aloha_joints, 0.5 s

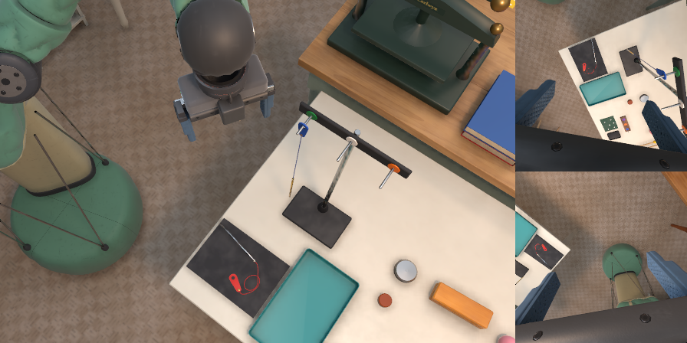R joints 138 8 -109 71 -42 97 -123, 737 120 717, 0 0 -100, 0 -100 0, 110. L joints 24 130 -8 106 130 -97 8, 465 631 648, 0 0 -100, 0 100 0, 110. Torso joints 673. Camera 786 568 1289, -33 11 -94, 34 94 -1
[0.419, 2.264, -0.134, 1.852, 2.277, -1.702, 0.134, 1.00, 2.411, 0.146, -1.906, 1.234, -0.739, 1.699, -2.143, 1.00, 0.673]

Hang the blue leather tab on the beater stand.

[0.401, 2.274, -0.132, 1.859, 2.249, -1.712, 0.116, 0.39, 2.411, 0.146, -1.906, 1.234, -0.739, 1.700, -2.143, 1.00, 0.673]
